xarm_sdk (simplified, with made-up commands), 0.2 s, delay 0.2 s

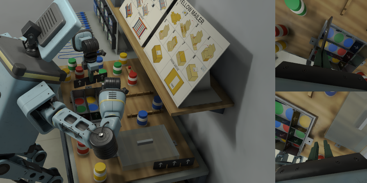R 335 -341 130, 0 0 -100, 34 -94 0, 18. L 406 -34 153, 0 0 -100, -14 -99 0, 2. Base. Camera -316 -1271 1208, 51 59 -62, 79 -60 8
right.set_servo_cartesian([335.0, -340.8, 130.2, -179.9, 0.1, 19.7])
right.set_gripper_position(137)
left.set_servo_cartesian([406.0, -34.0, 152.8, 179.9, 0.0, -7.9])
left.set_gripper_position(17)
base.move(0.0, 0.0, 0.0)

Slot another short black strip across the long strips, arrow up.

right.set_servo_cartesian([335.0, -341.0, 130.1, -179.8, 0.1, 19.7])
left.set_servo_cartesian([383.0, -75.3, 137.2, 180.0, 0.1, -20.0])
left.set_gripper_position(0)
